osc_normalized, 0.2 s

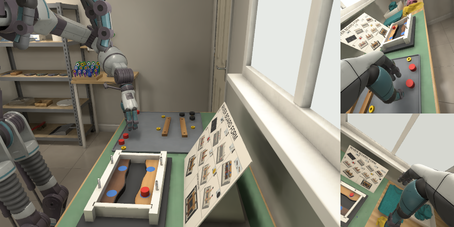R 498 -462 532, 0 0 -100, 100 0 0, 119, tips 21 -14 152, 30 130 154, 6 130 155. L 438 227 71, 0 1 -100, -50 87 0, 37, tips 21 -29 153, 34 -86 155, 9 -86 155. Base. Camera 699 -873 561, -5 93 -36, 100 5 -1

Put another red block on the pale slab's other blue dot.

[0.000, 0.000, 0.000, 0.000, 0.000, 0.000, -1.00, 0.000, 0.000, 0.000, 0.000, 0.000, 0.000, 0.000, 0.000, 0.000, -0.075, -0.056, -0.060, -0.009, 0.006, 0.077, 0.38, 0.000, 0.000, 0.000, 0.000, 0.000, 0.000, 0.000, 0.000, 0.000, 0.000, 0.000, 0.000]
